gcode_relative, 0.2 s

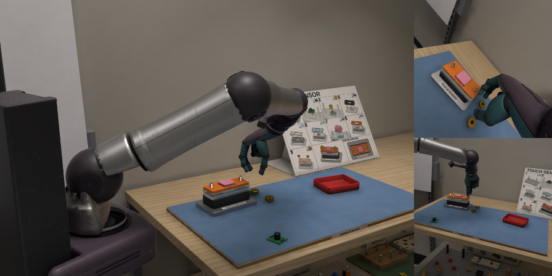R 598 -18 120, 0 0 -100, 1 100 0, 31, tips 15 24 124, 24 70 125, 6 70 126, -10 40 66, -21 39 59. Base. Camera -470 -787 571, 72 64 -26, 66 -75 -1

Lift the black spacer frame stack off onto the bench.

G91 G1 X-29.4 Y22.3 Z6.7 A0.1 B-0.1 C-6.3 S30.9
